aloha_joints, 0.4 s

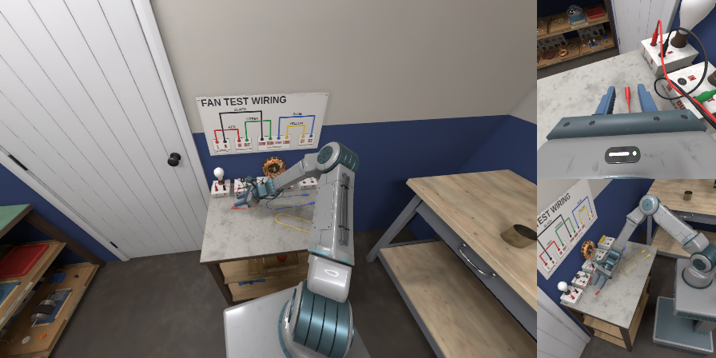R joints 35 62 39 103 61 24 40, 637 115 67, 34 74 -57, 91 -42 0, 40. Torso joints 553. Base. Head -16 42. Camera 4 127 771, 72 -20 -67, -27 -96 0
[0.607, 1.084, 0.680, 1.798, 1.073, 0.413, 0.698, 0.36, 0.553, 0.000, 0.000, 0.000, -0.273, 0.733]

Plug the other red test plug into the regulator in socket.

[0.607, 1.094, 0.680, 1.794, 1.073, 0.409, 0.692, 0.36, 0.553, 0.000, 0.000, 0.000, -0.274, 0.730]
